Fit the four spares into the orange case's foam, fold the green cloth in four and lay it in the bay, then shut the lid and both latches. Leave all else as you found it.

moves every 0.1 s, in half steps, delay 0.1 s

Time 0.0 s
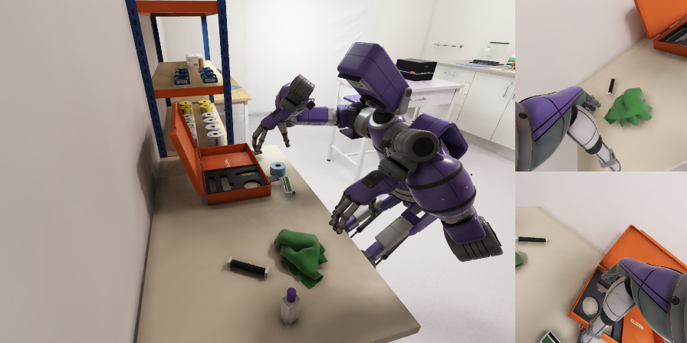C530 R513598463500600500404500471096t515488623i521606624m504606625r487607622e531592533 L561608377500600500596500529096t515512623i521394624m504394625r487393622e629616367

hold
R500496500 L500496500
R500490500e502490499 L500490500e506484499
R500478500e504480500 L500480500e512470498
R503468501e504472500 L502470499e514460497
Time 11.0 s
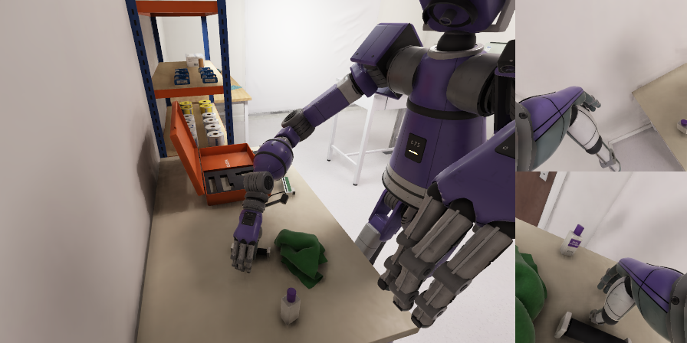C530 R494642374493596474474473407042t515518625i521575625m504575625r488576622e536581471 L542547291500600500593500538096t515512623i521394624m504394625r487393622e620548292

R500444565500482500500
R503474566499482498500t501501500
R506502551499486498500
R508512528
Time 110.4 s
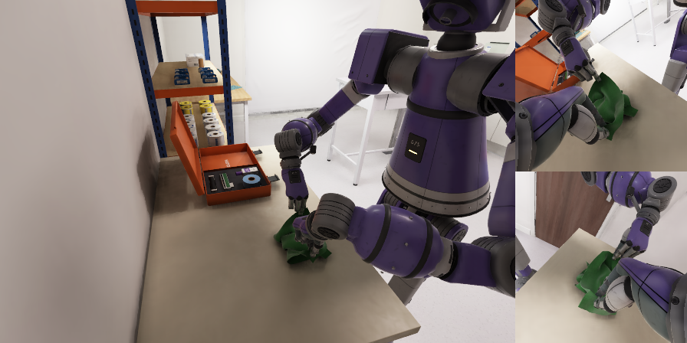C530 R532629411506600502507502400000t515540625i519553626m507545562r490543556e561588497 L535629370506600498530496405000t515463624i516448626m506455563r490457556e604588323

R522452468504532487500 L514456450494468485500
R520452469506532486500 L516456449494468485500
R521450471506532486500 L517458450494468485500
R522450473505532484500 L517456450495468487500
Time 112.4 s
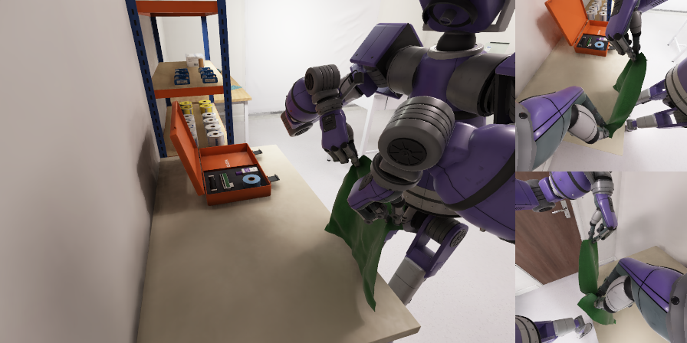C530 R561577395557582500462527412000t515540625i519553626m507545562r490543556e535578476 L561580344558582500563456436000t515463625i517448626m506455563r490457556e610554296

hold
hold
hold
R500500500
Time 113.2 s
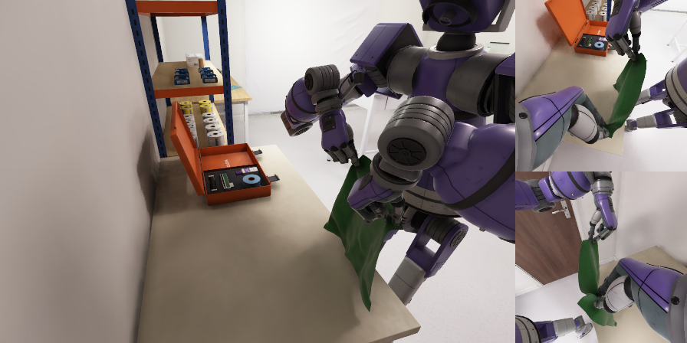C530 R561577395558582500462527412000t515540625i519553626m507545562r490543556e535578476 L561580344558582500563456436000t515463625i517448626m506455563r490457556e610554296

R475514500501500506500 L475514500500500504500
R457524500500500509500 L457524500500502509500
R444534500499500512500 L444534500500500513500
R427548502499500516500 L430546500500500518500
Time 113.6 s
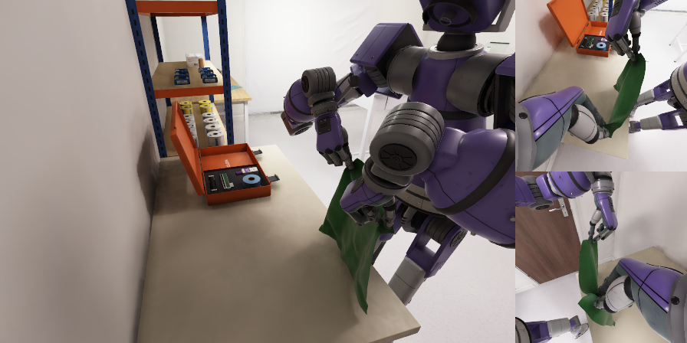C530 R556580395555584501461526412000t515540625i519553626m507545562r490543556e535578478 L556583344555584500564458436000t515463625i517448626m506455563r490457556e607555297

R418558502499500521500 L419558500499500521500
R414568500501500524500 L414566500500500522500
R414572500500500525500 L417572501499500523500
R414578500500500525500 L416576499500500525500
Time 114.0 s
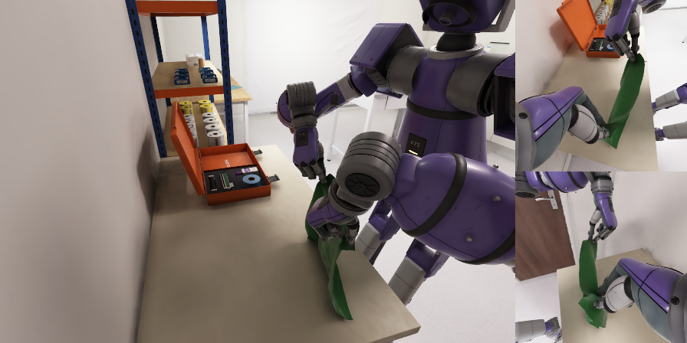C530 R540592395543590501458521411000t514540625i519553626m507545562r490543556e537578482 L540594344544590501569467436000t515463625i516448626m506455563r490457556e601561302

R415578501500500525500 L417578501500500525500
R417576501500502525500 L417576501500500525500
R417572501500502525500 L417572501498500526500
R415568501499500523500 L416566499500500525500
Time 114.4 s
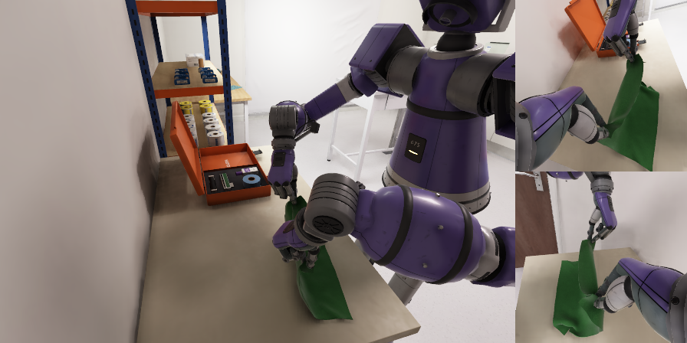C530 R524606395530595501456514411000t514540625i519553626m507545562r490543556e540580485 L524608344531595501573477436000t515463625i517448626m506455563r490457556e595567309

R415564501499500521500 L413562498499500523500
R412560501499500521500 L411558499499500521500
R414554500499500521500 L412552501499498521500
R420550499500500518500 L419546500499498519500
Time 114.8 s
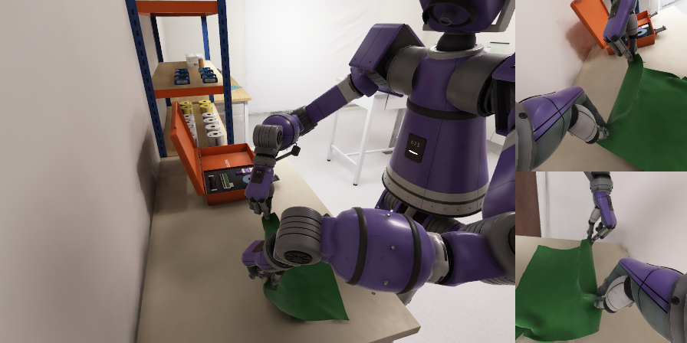C530 R503621395514599501454507411000t514540625i519553626m507545562r490543556e540582482 L504623344514599500576489436000t515463625i517448626m506455563r490457556e586572318

R428542499499502516500 L427540498498500517500
R443532498499502512500 L441530499498500514500
R457524500500500509500 L454522499498500510500
R472514499499500507500 L470514500499500507500
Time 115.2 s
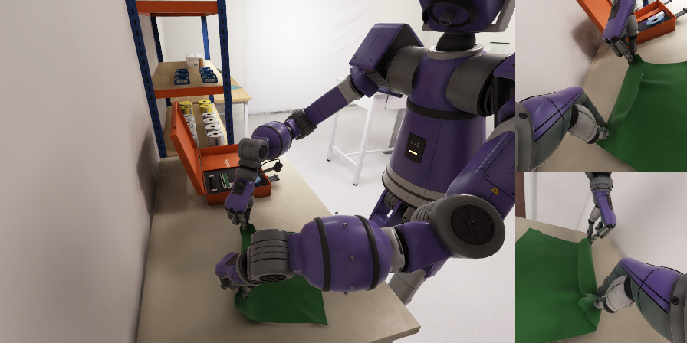C530 R488630395504600501454502411000t514540625i519553626m507545562r490543556e539582478 L489632344504600500577497436000t515463625i517448626m506455563r490457556e576571329

R484508499 L484506499
L495504498
hold
L500500500
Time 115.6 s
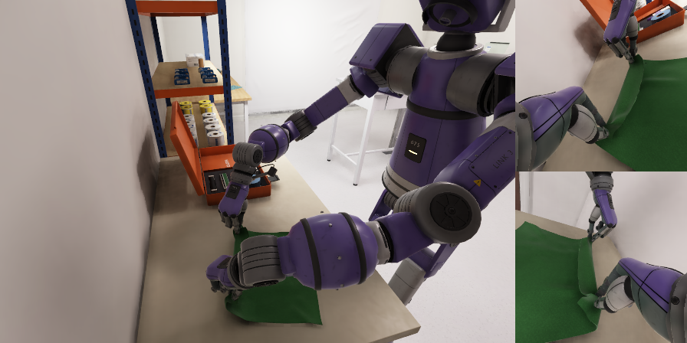C530 R484633395501600500454501411000t514540625i519553626m507545562r490543556e539583476 L484634344501600500577500436000t515463625i517448626m506455563r490457556e572569334

hold
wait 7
R502498499 L502500499
R516494501 L515494499
R536490499 L533490499
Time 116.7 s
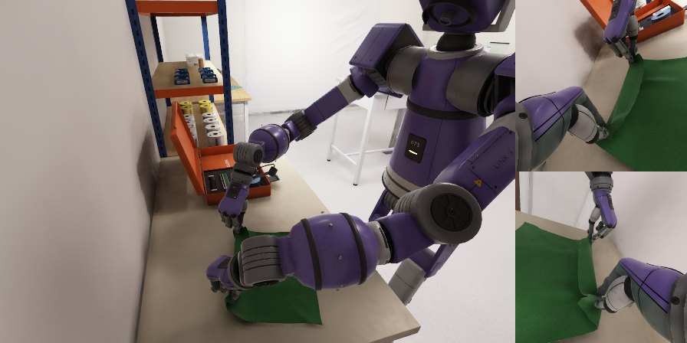C530 R484632395501600500454500411000t514540625i519553626m507545562r490543556e539583476 L485634344501600500577500436000t515463625i517448626m506455563r490457556e572569334

R561486500502502499500 L557486497e565524439
R580486499 L576484499
R595496500 L589492498499502498500
R598510501 L592506499
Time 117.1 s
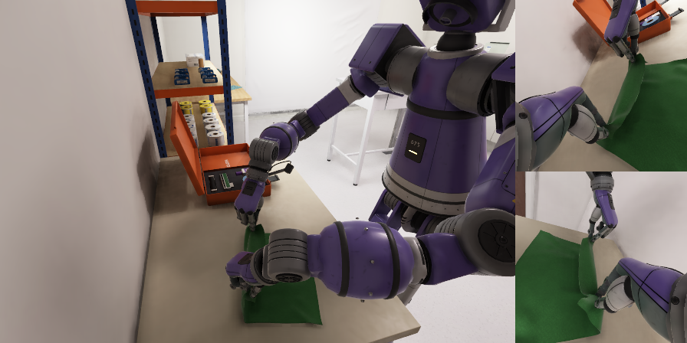C530 R495630395501600501453501412000t514540625i519553626m507545562r490543556e542584481 L495631343500600499577499436000t515463625i517448626m506455563r490457556e584574322

R592522499 L586520500
R588532499 L582532498
R582544498502500499500 L576542499
R572548499 L567546499
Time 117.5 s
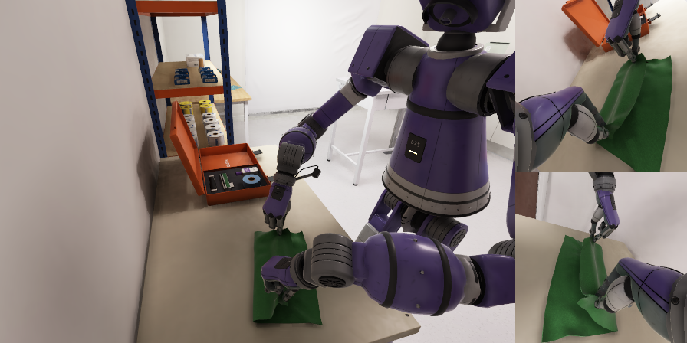C530 R517635395501600501453501412000t514540625i519553626m507545562r490543556e551589486 L515636344501600499576498435000t515463625i517448626m506455563r490457556e602579314

R563552499 L556548500
R550548501 L544544497
R532536501 L529534499
R518524500 L518524500
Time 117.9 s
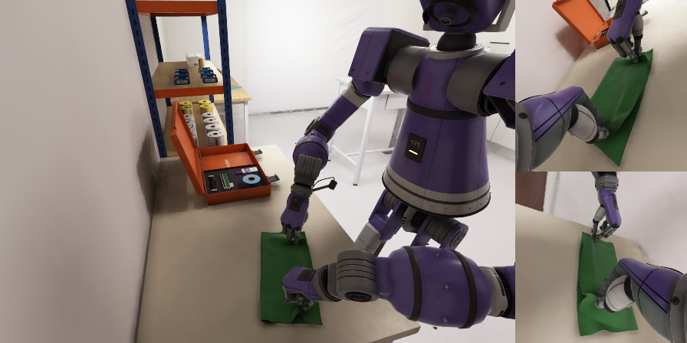C530 R529645395501600501453502412000t514540625i519553626m507545562r490543556e560594488 L526645343501600499576499435000t515463625i517448626m506455563r490457556e612581312

R509514500 L506512499
hold
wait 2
R502508504t503514495i500486494m500500501r500500501 L504508498t502485495i503515494m500500501r500500501
R504508507t502499499i498501499m500499505r500499504 L507508496t501500498i500499499m500501505r500502504
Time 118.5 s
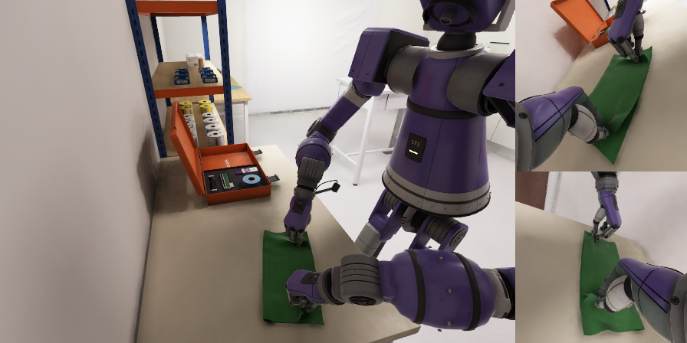C530 R530646395500600501453501412000t513540625i519552626m507545562r490543556e562595488 L527646343501600499576499435000t515463625i517448626m506455563r490457556e614582312

R506508512t502482500i497519500m500498508r500499505 L511508492t500516500i498481501m500502510r500502508
R507508517t503476500i498524499m500500506r500497507 L515508490t500522500i497477500m500500508r500500507
R508508520t501475500i498522499m500500503r500498507 L515508485t500520500i498477499m500500503r500501506
R507508517t501479499i499521498m500500502 L513508486t500515500i498476499m500500502
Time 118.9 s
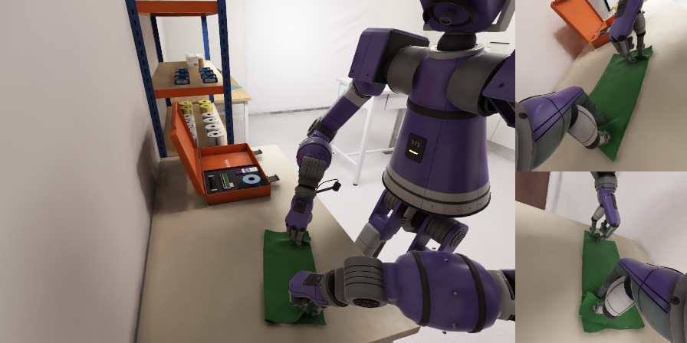C530 R532646396501600501453501412010t515529624i516564625m507543570r490541561e562594489 L529646342501600499576499435011t515473624i516438625m506456571r490459563e615582311

R506506515t501483499i499515499m500500504 L511506490t500511500i498480499m500500502
R504504512t500485499i499512499 L510502493i498484499m500500503
R502498508t500493501i500505501 L505498497t499508500i499490499
R498488501t500509501i501492501r500500499 L502488499t499501500i500497500
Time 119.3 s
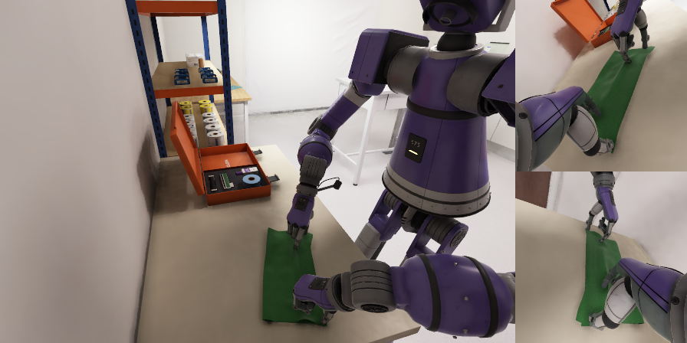C530 R533646399501600501453501412033t516514623i515582624m507543573r490540566e563593492 L531646340501600499576499435032t516483624i515418624m506456573r490460566e617581310

R495464496t501523499i502478499m500500497r500500497 L496464502t500489500i501510502m500500499r500500499
R495444494t502532494i503470495 L493446504t501478498i502521501m500500497r500500497
R496440497t499496501i499503501m500500501r500500501 L495440503t502472495i503529497e497474481
R500448500t499486502 L499446503t500506500i500500501m500500501r500500502
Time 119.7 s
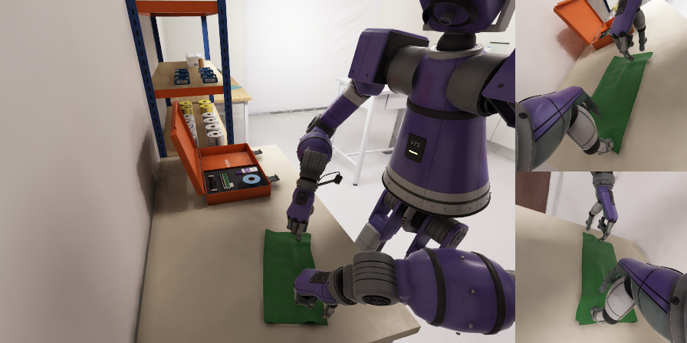C530 R532640399501600501453501412009t516530622i517564623m507544572r490540564e562592492 L531640340501600499576499435024t515478624i515422625m506456573r490460565e618579308

R500468500 L500468500t499514502i499492501m500500502r500500503
L500488500t499518503i499487502
hold
hold
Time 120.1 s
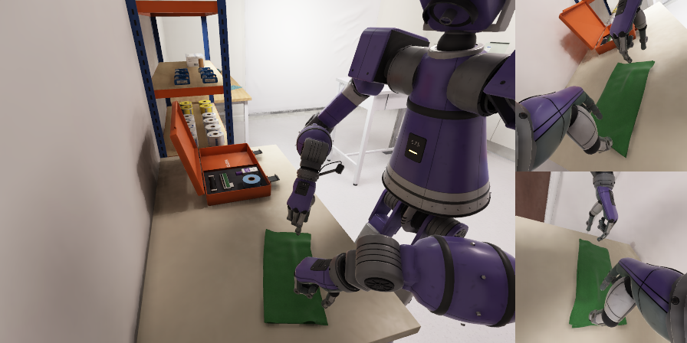C530 R532633399501600502453502412029t515517624i515578625m507544574r490540566e559591492 L531632341501600499576498435026t515481624i515424626m506456574r490460566e617575306

hold
hold
R498500496499498498500t500503500i500497500 L501502502503494501500t500497500i500504500
R495502494499496498500t500504500i500496500 L501502506503488501500t500494499i500505499r500500499
R490502489498494496500t500510499i501490499m500500498r500501498 L501504511504478503500t500497500i500503500r500500499
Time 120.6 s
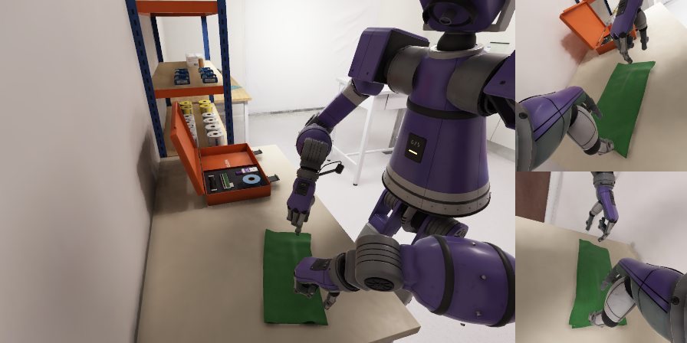C530 R532633398501600501453502412029t515516624i515577625m507544574r490540566e559591492 L530632341501600500577499436029t515483625i515423626m506456574r490460566e618576306

R487504489500492496500t500501500i500498500m499500500r500501500 L501504515505470502500r500500501
R484504486499490494500i500501500r500500501 L502504517505466502500r500500501
R484506483499490494500m500500501 L502504517505464502500
R481506481498488492500 L503506519506464503500
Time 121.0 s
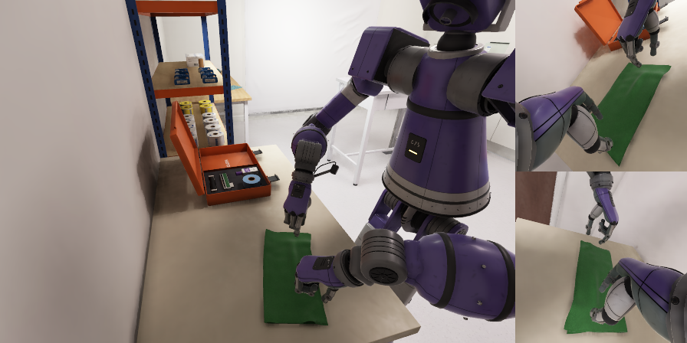C530 R530633396504600501458503409023t515521624i515572625m506544574r490541566e556590490 L531633344500600503588502452025t515480625i515425626m506456574r490460566e621578307

R480504479498488492500 L503506519506464503500
R480504479496488493500 L503504519506462503500
R480504479496488493500 L502504517508462503500
R479506482498488492500 L502504517508462503500
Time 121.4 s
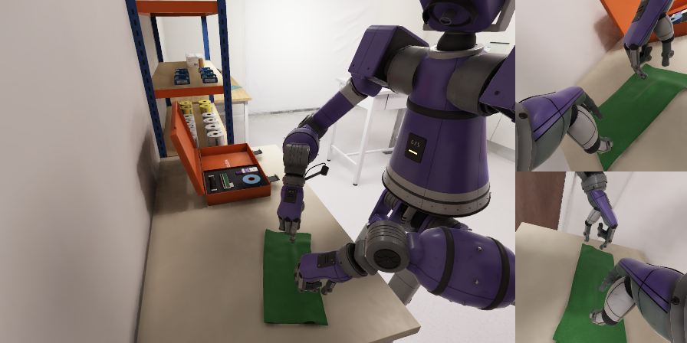C530 R526634391510600500466503406025t515519624i515574625m506544574r490540566e551589485 L531634348496600507597505478025t515481625i515425626m506456574r490460566e626583311

R478506480498488492500 L501506520506462503500
R481506481499488494500 L501506520506462503500
R481504481499488494500 L503504519506462503500
R480504479498488492500 L502504517506464503500
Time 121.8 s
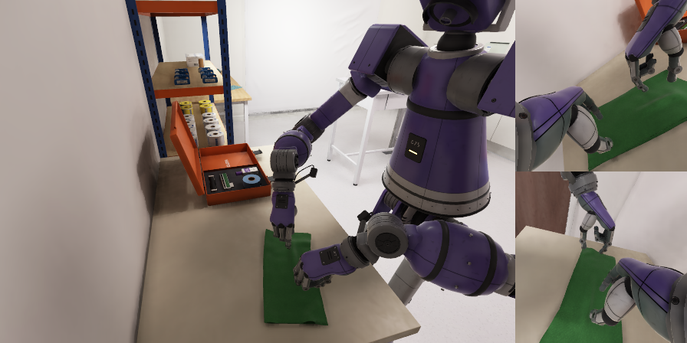C530 R522635387515599500475504403025t515519624i515574625m506544574r490540566e547588480 L531635352491599511600508505025t515481625i515425626m506456574r490460566e629591319

R478504480498488492500 L503506519505464502500
R480506479496488493500 L501506520505462502500
R478506480497488495500 L501504520506462503500
R478506480499488494500 L503504519506462503500
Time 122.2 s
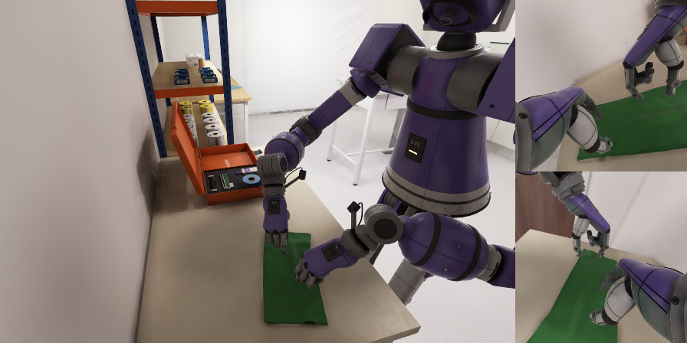C530 R518636383520598500484504401025t515519624i515574625m506544574r490540566e543587473 L531636355486598513594509532025t515481625i515425626m506456574r490460566e631598330

R480504479498488492500 L503504519506462503500
R481504481498488492500 L503504519506462503500e499524559
R481504481498488492500 L501504520506462503500
R478506480499488494500 L501504520505464502500
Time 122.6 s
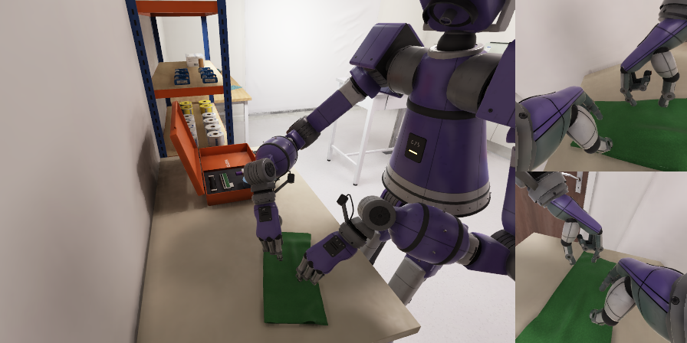C530 R514637379526597501493503400025t515519624i515574625m506544574r490540566e539586465 L532636359480597513582509557025t515481625i515425626m506456574r490460566e633604342

R477504478497488495500 L501504520505464502500
R480506479499488494500 L503506519506462503500e489510548
R484506482498488492500 L504506521506462503500e484504531
R485506485499488494500 L501504520505464502500e478502523
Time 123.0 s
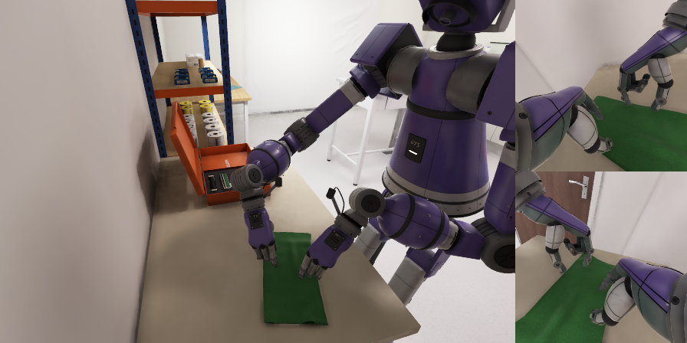C530 R510638375530595502502502400025t515519624i515574625m506544574r490540566e536584455 L532637363475596512563507577025t515481625i515425626m506456574r490460566e631607355

R487508489498490496500 L501504520507464501500e475502522
R491514491 L501506520508464503500e474502523
R495516494499498498500 L501506520506462503500e474502523
R496518497 L501506520506462503500e476502535
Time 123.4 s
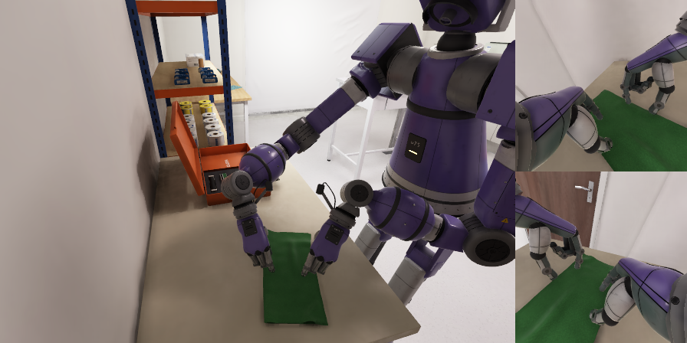C530 R508640372534594503509500400025t515519624i515574625m506544574r490540566e535581446 L532638366471595510543504590025t515481625i515425626m506456574r490460566e627608359

R499520498 L502508517505464502500e479502542
R499520498 L501516515505472502500e483500527
R499520498 L500526513504480500500e483498507
R499514498 L501534506e490498498
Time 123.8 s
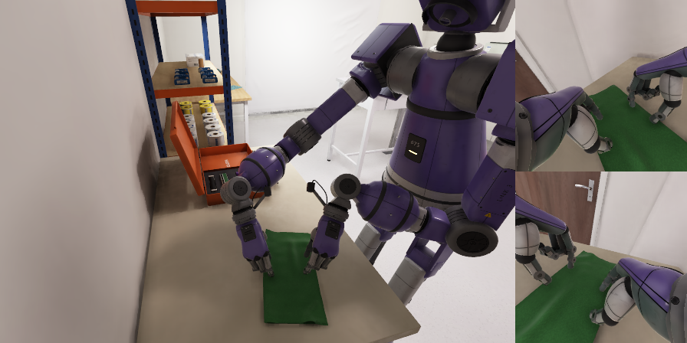C530 R507644372534594503510500400025t515519624i515574625m506544574r490540566e535580443 L532639370467594506518501598025t515481625i515425626m506456574r490460566e622608366

R500510500 L501536502500496500500e499500498
L500524500
hold
Ri500501500
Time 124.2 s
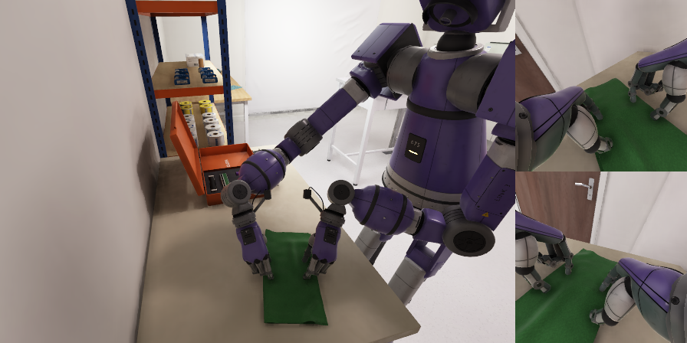C530 R507646371534594503509500400025t515519624i515574625m506544574r490540566e536580442 L532646371466594504511500599025t515480625i515425626m506456574r490460566e621608366

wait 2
R500504500t500504500i500496500 L500504500t500495500i500506500
R500506500 L500506500
Rt500504500 Li500507500
Rt499503500i499496500 Lt499495500i500507500
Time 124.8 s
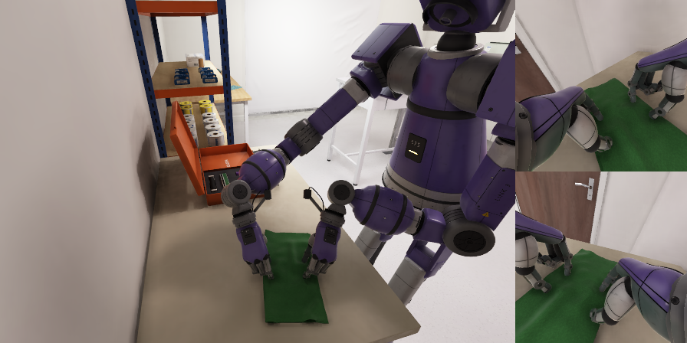C530 R507646371534594503509500400023t516521624i515573625m506544574r490540566e536580442 L532646372466594505512499599022t516479625i515428626m506456574r490460566e621608366

Rt499503500i499496500 Li500507500
Rt499503500 Lt499495500i500508499
Rt500503500i500495500 Lt498495500i500509499
Rt499504500 Lt498495500i500508500
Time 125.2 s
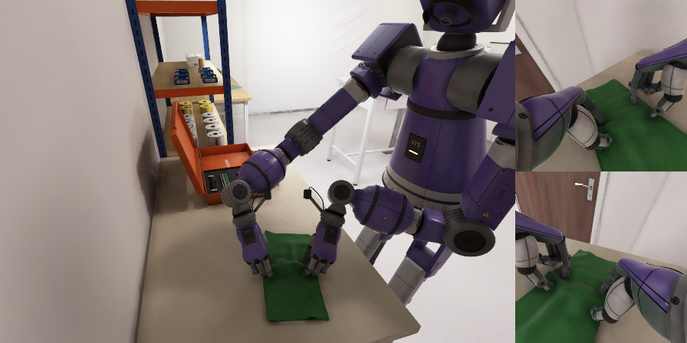C530 R507646371534594503509500400017t516524624i515569625m506544574r490540566e536580441 L532646371465594504511500599013t516474625i516436626m506456574r490460566e621608366

Ri500495500 Lt498495500
R499504503t499504500i500495500 Lt498494500i501507500
Rt499504500i500495500 Lt498493499i501508499
Rt499504500i500494500 L501504497t498493499i501508498
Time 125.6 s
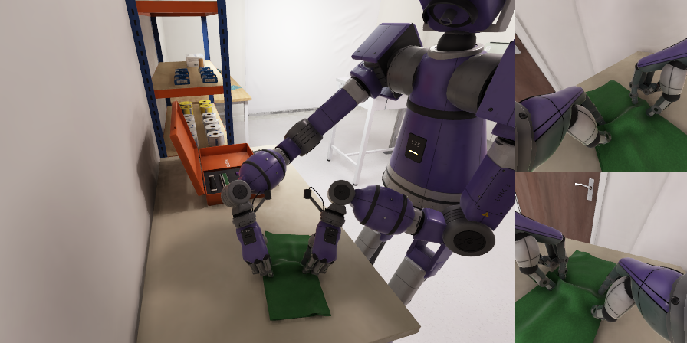C530 R507646371534594503509500400012t515527624i515565626m506544574r490540566e536580442 L532646372465594505512499599005t517470625i516443627m506456574r490460566e621608366

Rt500504500i501494500 Lt498493499i501507498
Rt500505500i501494500 Lt498493499
Rt500505500i501493500 Lt499493498i501506498r500500499
Rt499505500i500493500 Lt499487495i502513495m500500497r500500497
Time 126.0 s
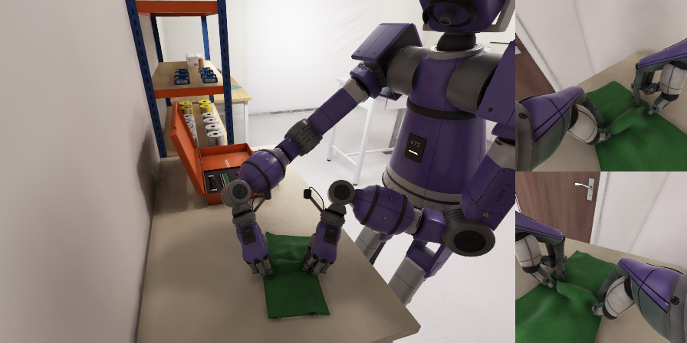C530 R507646371534594503509500400005t516531625i516559626m506544574r490540566e536580442 L532646372465594505512499599000t517466625i517448626m506456574r490460566e621608366

Rt500506500i501492499 Lt500482493i503518492
Rt499507500i501491498 Lm500500497r500500497
Rt499506499i501493498 Li503517493m500500497r500500497
Rt499507499 Lm500500497r500500497
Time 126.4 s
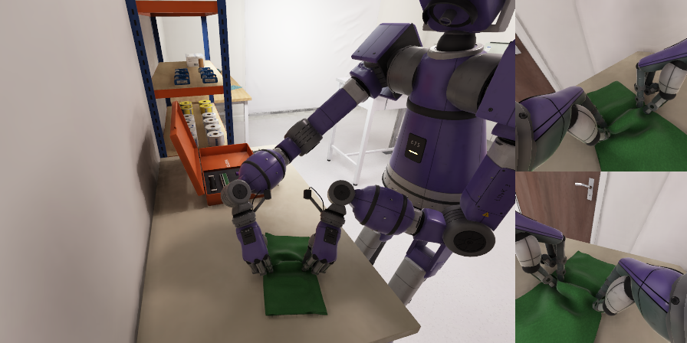C530 R507646371534594503509500400000t516536625i517552626m506544574r490540566e536580442 L532646371466594505511499599000t517465625i518449625m506456571r490460563e621608366

Rt499507498i501494498r500500499 Lm500500497r500500497
Rt500513496i502488496m500500498r500500497 Lm500500497r500499497
Rt500518493i503482493m500500497 Lm500500497
Rt501519493i504481492m500500497r500500497 Lm500500497r500499497
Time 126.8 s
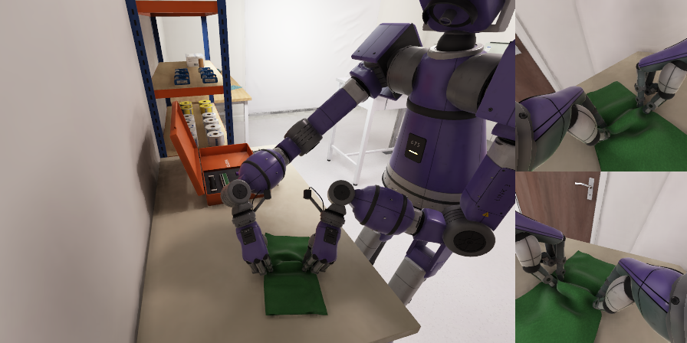C530 R507646371534594503509500400000t516538625i517552626m506544574r490540565e536580442 L532646371465594504511500599000t517465625i517449625m506456567r490459559e621608366

Ri503482492m500500497r500500497 Lm500500497
Rm500500497r500500497 Lm500499498r500499498
Rm500500497r500500497
Rm500500497r500500497 Lm500499499r500499499
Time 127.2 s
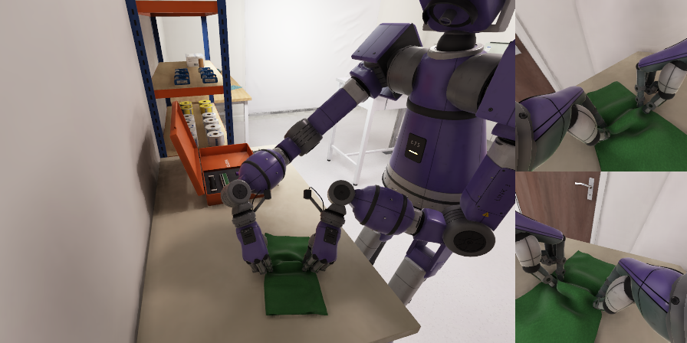C530 R507646371534594503509500400000t516538625i516552626m506544569r490540561e536580442 L532646371465594504511500599000t517465625i517450625m506456563r490458556e621608366

Rm500500497
R500494500m500500497r500501498 L500492500
R500470500m500500497r500501498 L502470499
R500452500 L500452500
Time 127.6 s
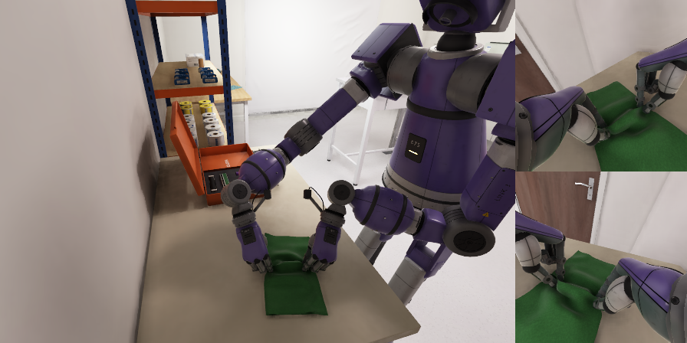C530 R507646371534594503509500400000t516538625i516552626m507544566r490541558e536580442 L532646371466594504511499599000t517465625i517450625m506455563r490457556e621608366

R500450500m500501498r500501499 L500452500
R501464502e490490519 L500464500
Rr500502499 L500482500
hold
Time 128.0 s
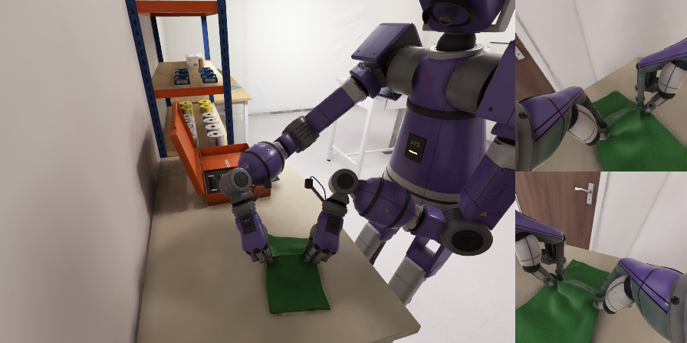C530 R507636371534594503509500400000t516538625i516552626m507545563r490542556e534579447 L532637371466594504512500599000t517465625i517450625m506455563r490457556e620608366

R502502499
hold
hold
hold
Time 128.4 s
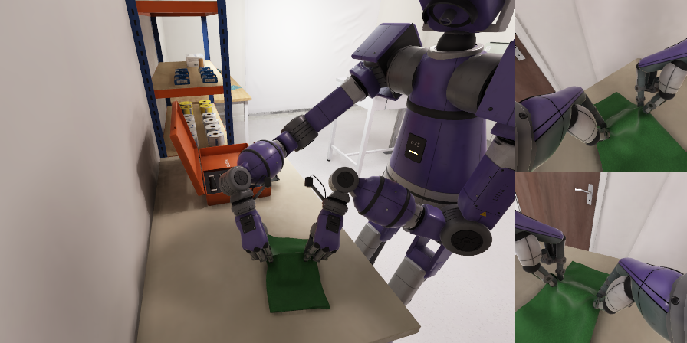C530 R507636371534594503509500400000t516538625i516552626m507545563r490543556e533579447 L532636371466594504512500599000t517465625i517450625m506455563r490457556e620608366

hold
hold
hold
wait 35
R500488500 L500488500
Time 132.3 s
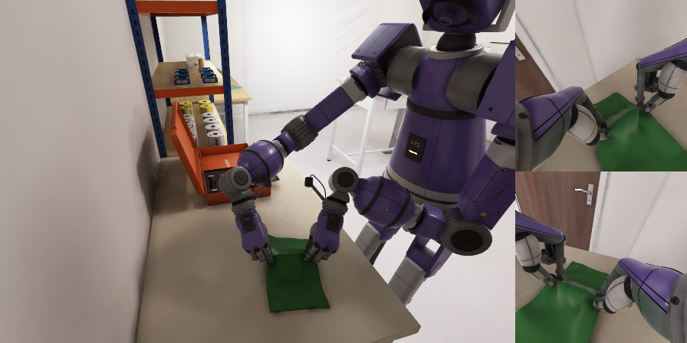C530 R507636371534594503509500400000t516539625i516553626m507545563r490543556e533579447 L532636371466594504512500599000t517465625i517450625m506455563r490457556e620608366

R501476502 L500474500
R499460503497500499500 L499458503497500499500e485498497
R500448504496500500500 L500448504496500500500
R501434511494504501500 L499436507496504500500
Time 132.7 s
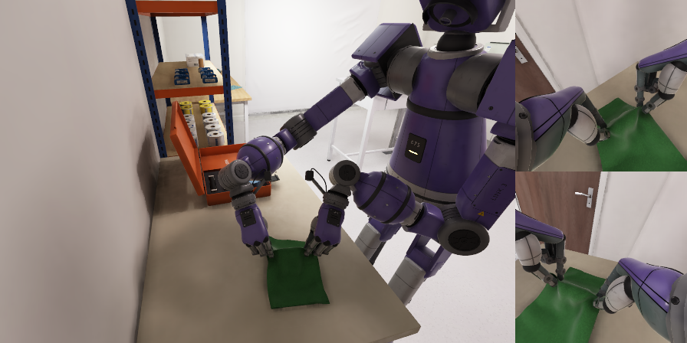C530 R507631372534594503509499400000t516539625i516553626m507545563r490543556e533578449 L532631371466594504512500599000t517465625i517450625m506455563r490457556e618608366

R505426518494508501500 L500428513494506501500
R507432530496512500500 L501432520494512501500
R509440543496518500500 L500440527494518501500e475494495
R511452555494526501500 L501454533494524501500
